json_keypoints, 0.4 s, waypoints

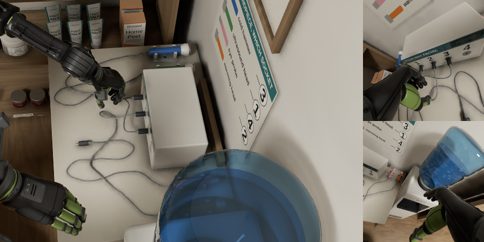R 426 3 377, 0 0 -100, 100 0 0, 96, tips 15 -12 123, 21 106 124, 4 106 125, -13 107 122, -28 104 102. L 467 454 94, -9 -10 -99, -78 -61 14, 27, tips 16 -26 124, 21 -67 125, 4 -68 126, -12 -68 122, -28 -69 109. Base. Camera 598 -342 1309, 6 53 -84, 99 8 12
{"right": {"points": [426.5, 3.2, 496.9, 368.2, 3.1, 377.0, 484.2, 3.0, 376.7], "thumb": [15.0, -12.0, 123.1], "index": [21.1, 105.6, 124.2], "middle": [4.0, 106.3, 125.3], "ring": [-12.5, 106.7, 121.6], "little": [-28.1, 104.4, 102.2]}, "left": {"points": [477.5, 466.8, 212.6, 448.3, 440.3, 97.0, 484.7, 468.7, 90.6], "thumb": [15.5, -25.7, 124.4], "index": [21.2, -67.1, 125.4], "middle": [4.4, -67.6, 125.5], "ring": [-12.3, -67.8, 121.7], "little": [-27.6, -69.4, 109.2]}, "base": [0.0, 0.0, 0.000]}

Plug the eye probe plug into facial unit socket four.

{"right": {"points": [425.9, 3.3, 497.1, 367.8, 3.3, 377.1, 483.8, 3.3, 377.0]}, "left": {"points": [452.3, 412.5, 206.5, 418.7, 410.1, 89.0, 465.3, 406.7, 85.1], "thumb": [15.4, -25.9, 124.3], "index": [21.3, -67.9, 125.2], "middle": [4.4, -68.2, 125.4], "ring": [-12.5, -67.6, 121.6], "little": [-28.1, -69.4, 109.2]}, "base": [0.3, 0.1, -0.001]}
